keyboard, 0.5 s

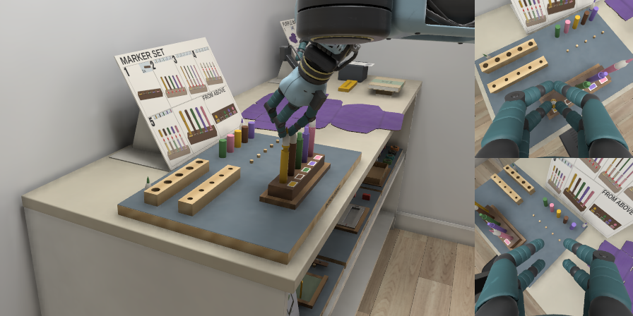R 188 209 1200, -51 84 -18, -32 0 95, 27, tips 19 -22 131, 19 22 131, -19 22 131, -19 -22 131. L 97 276 877, -30 84 45, 84 0 55, 0, tips 19 6 130, 19 -7 130, -19 -10 132, -19 10 132. Base. Camera 456, 1 37 93, 100 -3 0

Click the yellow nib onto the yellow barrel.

L> a1 f12
